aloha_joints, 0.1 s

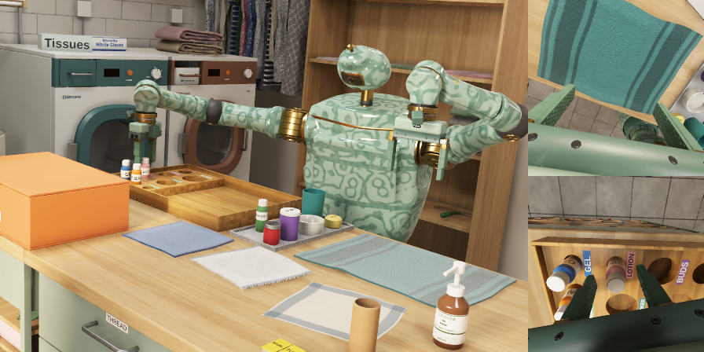R joints 118 92 -91 84 -138 129 -147, 393 -623 87, 1 1 -100, -100 -5 -1, 56. L joints 138 49 -101 89 162 -134 89, 516 297 234, 1 1 -100, -4 -100 -1, 110. Torso joints 228. Base. Camera 2022 754 545, -85 -48 -22, -51 86 8
[2.410, 0.848, -1.760, 1.552, 2.828, -2.341, 1.548, 1.00, 2.052, 1.609, -1.588, 1.464, -2.406, 2.254, -2.574, 0.51, 0.228, 0.000, 0.000, 0.000]

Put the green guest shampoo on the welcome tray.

[2.410, 0.847, -1.760, 1.552, 2.828, -2.341, 1.548, 1.00, 2.073, 1.581, -1.510, 1.438, -2.540, 2.430, -2.705, 0.51, 0.228, 0.000, 0.000, 0.000]
